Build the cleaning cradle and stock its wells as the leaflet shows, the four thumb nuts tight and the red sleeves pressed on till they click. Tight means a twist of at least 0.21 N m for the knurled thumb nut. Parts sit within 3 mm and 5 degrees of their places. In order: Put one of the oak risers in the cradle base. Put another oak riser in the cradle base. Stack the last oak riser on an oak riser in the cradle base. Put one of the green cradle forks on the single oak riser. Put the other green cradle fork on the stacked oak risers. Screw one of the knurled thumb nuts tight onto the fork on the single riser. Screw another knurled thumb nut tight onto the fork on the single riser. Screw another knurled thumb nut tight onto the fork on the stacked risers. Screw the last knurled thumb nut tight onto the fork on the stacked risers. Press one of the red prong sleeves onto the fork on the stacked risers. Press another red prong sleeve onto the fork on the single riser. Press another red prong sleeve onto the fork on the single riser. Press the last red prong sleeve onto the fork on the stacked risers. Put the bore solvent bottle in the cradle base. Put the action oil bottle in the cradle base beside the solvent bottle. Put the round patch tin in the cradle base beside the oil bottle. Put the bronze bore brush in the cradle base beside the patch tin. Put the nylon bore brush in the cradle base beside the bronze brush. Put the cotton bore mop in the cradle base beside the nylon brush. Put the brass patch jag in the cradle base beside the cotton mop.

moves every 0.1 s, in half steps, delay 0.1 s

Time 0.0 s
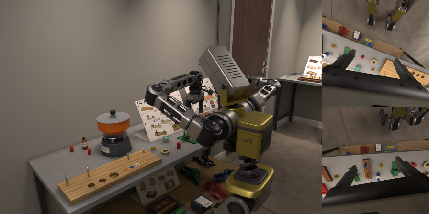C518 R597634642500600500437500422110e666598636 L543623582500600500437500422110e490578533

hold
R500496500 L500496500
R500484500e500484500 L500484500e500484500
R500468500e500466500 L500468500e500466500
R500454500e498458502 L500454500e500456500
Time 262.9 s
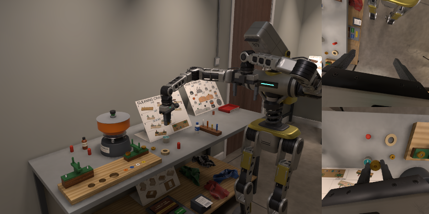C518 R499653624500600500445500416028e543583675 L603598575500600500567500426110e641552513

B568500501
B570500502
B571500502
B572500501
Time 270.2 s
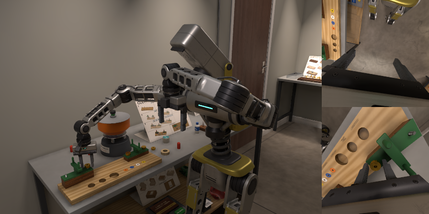C518 R401672535500600500404500471039e448588582 L508598486500600500568500427110e549552428

R500500502500390500500
R500500500500390498500e500498498
R500500500500390498500
R500498498500390500500
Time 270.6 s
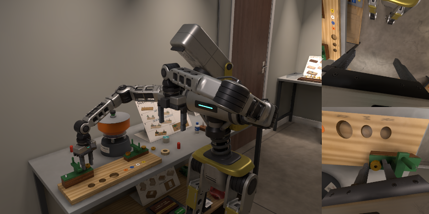C518 R401671535500600500457500410039e448589583 L508598486500600500568500427110e549551428

R500500500500390500500
R500500500500390500500e500496500
R500500502500390500500
R500500500500390500500
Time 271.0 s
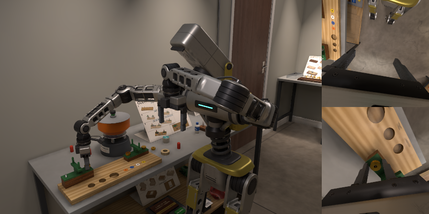C518 R401671535500600500538500407039e448589583 L508598486500600500568500427110e549551427

R500500500500390498500
R500500500500390498500
R500500500500390500500e500496500
R500500500500390500500
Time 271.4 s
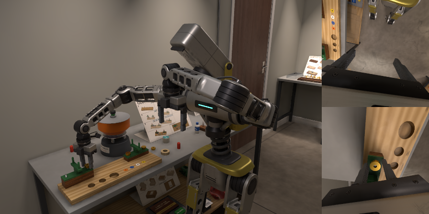C518 R401672535500600500594500466039e448590583 L508598486500600500568500427110e549551427

R500498500500390500500
R500500500500390500500
R500500500500390500500
R500500500500390500500e500494500
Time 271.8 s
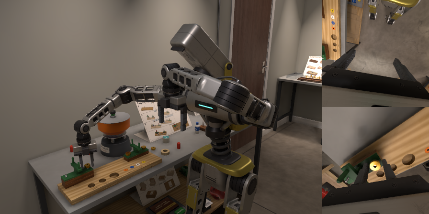C518 R401671535500600500583500555039e448590583 L508598486500600500568500427110e549551427

R500500500500390500500
R500500500500388500500
R500500500500390500500
R498500502500394498500
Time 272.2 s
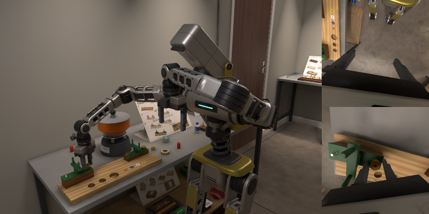C518 R401671535500600500525500597039e448589583 L508598486500600500568500427110e549552428

R500500500500408498500
R500500498500428500500e497496496
R500500500500460500500
hold
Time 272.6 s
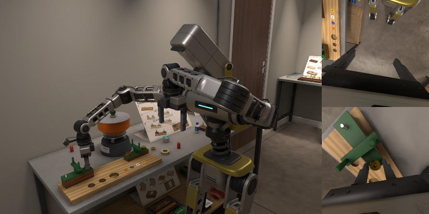C518 R401671535500600501464499593039e448590583 L508598486500600500568500427110e549552428

hold
R500500500
R500500500500500500461
hold
hold
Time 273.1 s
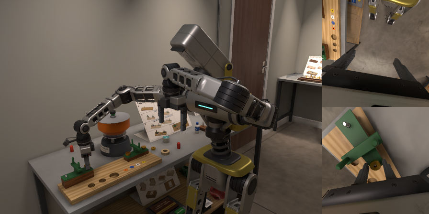C518 R401671535500600501462500593029e448590583 L508598486500600500568500427110e549552428

hold
R500500500500514500500
R500500500500542500500
R500500500500570502500
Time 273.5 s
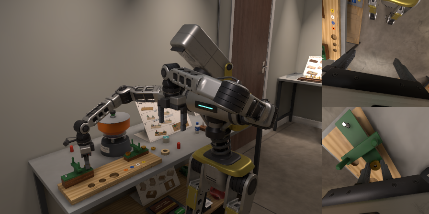C518 R401671535500600501466500594028e448590583 L508598486500600500568500427110e549552428

R500500500500592502500
R500500500500606500500e497496496
R500500500500610500500
R500500500500610500500
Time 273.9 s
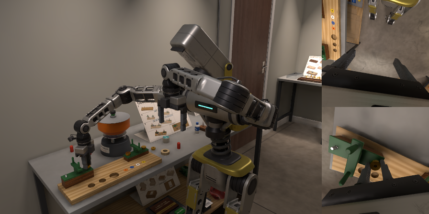C518 R401671535500600500530500595028e448589583 L508598486500600500568500427110e549552428

R500500500500610500500
R500500500500610500500
R500500500500610500500e497494496
R500500500500612502500
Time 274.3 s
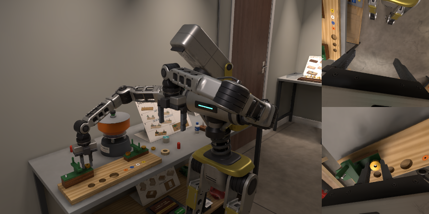C518 R401671535500600500594500533028e448589583 L508598486500600500568500427110e549552428

R500500500500612500500
R500500500500610500500
R500500500502610500500
R500500500500610500500e497494496
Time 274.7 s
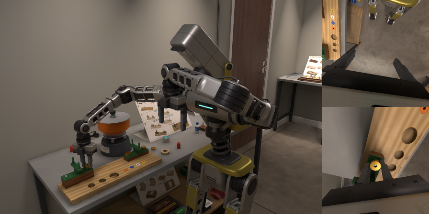C518 R401671535500600500592500461028e448589583 L508598486500600500568500427110e549552428

R500500500500610500500
R500500500500610500500
R500500500500610500500
R502500500502610500500
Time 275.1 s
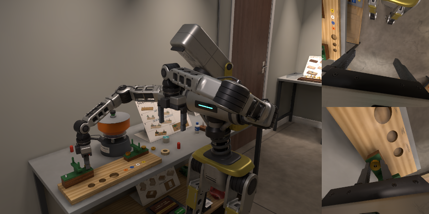C518 R401671535500600500533500406028e448589583 L508598486500600500568500427110e549552428

R502500500502610500500e500492498
R502500500500610500500
R500500500500610500500
R500500500502610500500
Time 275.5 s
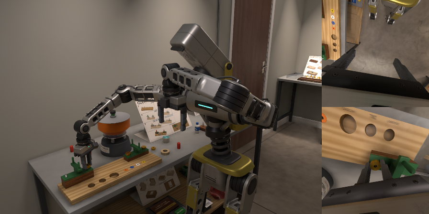C518 R401671535500600500453500412028e448588583 L508598486500600500568500427110e549551427

R500500500502612500500
R500500500500612500500e500492500
R500500500500610500500
R500500500500600500500
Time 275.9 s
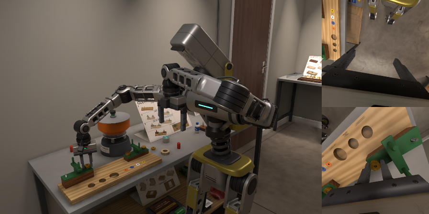C518 R401671535500600500403500476028e448588583 L508598486500600500568500427110e549552427

R500500500500582500500
R500500500500556500500
R500500500500526500500
hold
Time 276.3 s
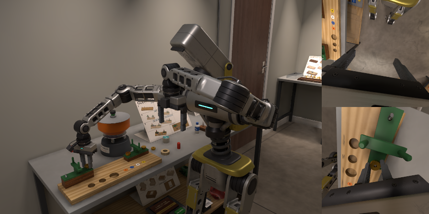C518 R401671535500600500407500536028e448588583 L508598486500600500568500427110e549552428

hold
R500500500500500500511
hold
hold
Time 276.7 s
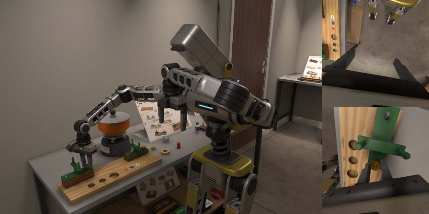C518 R401671535500600500408500539040e448588583 L508598486500600500568500427110e549552428

hold
R500500500500494500500
R500500500500472500500
R500500500500444500500
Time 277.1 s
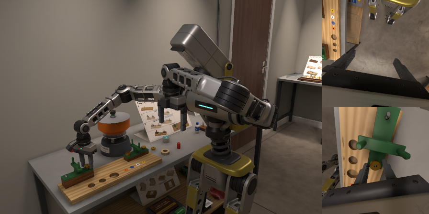C518 R401671535500600500406500535039e448588583 L508598486500600500568500427110e549552428

R500500500500418500500e497496496
R500500500500400500500
R500500500500392500500
R502502502500390500500
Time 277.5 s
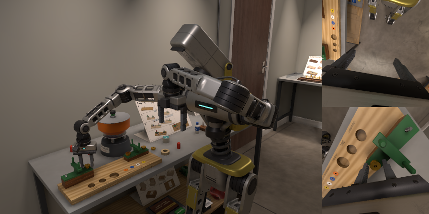C518 R401671535500600500402500481039e447588582 L508598486500600500568500427110e549552428

R500500500500390500500
R500500500500390500500e500496500
R500500500500390500500
R500500498500390498500
